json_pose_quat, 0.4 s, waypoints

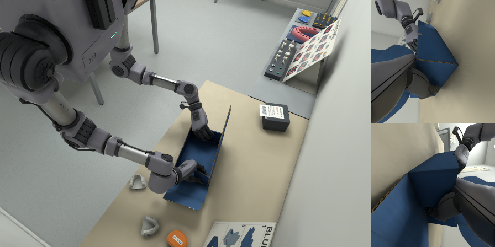R 429 -75 20, 69 8 -72, -4 100 7, 0, tips 13 40 124, 21 55 125, 5 51 126, -11 50 121, -29 53 109. L 410 138 26, 64 -4 -77, -7 99 -12, 6, tips 16 -37 124, 21 -57 124, 5 -60 125, -12 -62 122, -32 -65 110. Base. Camera 479 -512 944, -16 59 -79, 96 29 3
{"right": {"position": [0.429, -0.075, 0.020], "rotation": [0.372, -0.007, 0.927, 0.039], "gripper": 0.000, "thumb": [0.013, 0.040, 0.124], "index": [0.021, 0.055, 0.125], "middle": [0.005, 0.051, 0.126], "ring": [-0.011, 0.050, 0.121], "little": [-0.029, 0.053, 0.109]}, "left": {"position": [0.410, 0.138, 0.026], "rotation": [0.336, -0.053, 0.939, -0.042], "gripper": 0.006, "thumb": [0.016, -0.037, 0.124], "index": [0.021, -0.057, 0.124], "middle": [0.005, -0.060, 0.125], "ring": [-0.012, -0.062, 0.122], "little": [-0.032, -0.065, 0.110]}, "base": [0.000, 0.000, 0.000]}

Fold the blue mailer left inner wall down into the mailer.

{"right": {"position": [0.424, -0.074, 0.013], "rotation": [0.374, -0.013, 0.926, 0.044], "thumb": [0.017, 0.058, 0.117], "index": [0.020, 0.044, 0.121], "middle": [0.005, 0.046, 0.123], "ring": [-0.011, 0.049, 0.121]}, "left": {"position": [0.404, 0.138, 0.021], "rotation": [0.295, -0.044, 0.953, -0.056], "gripper": 0.008, "thumb": [0.016, -0.036, 0.124], "index": [0.021, -0.058, 0.124]}}
